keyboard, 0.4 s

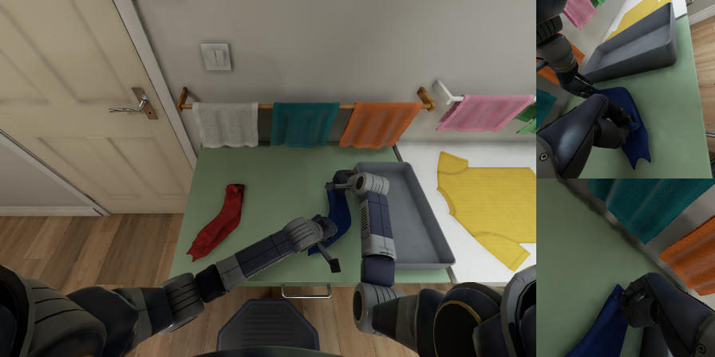R 266 720 443, 0 100 0, -5 0 100, 0, tips 17 50 119, 23 60 125, 4 55 124, -13 53 122, -27 55 109. L 175 720 248, 0 100 0, -79 0 -61, 0, tips 13 -49 120, 23 -56 126, 2 -56 126, -12 -49 122, -28 -50 110. Base. Head 0 55. Camera 1559, 0 82 57, 100 0 0

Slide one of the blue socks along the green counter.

R> a2 w3 i3 L> a2 f1 s1 k2 j2
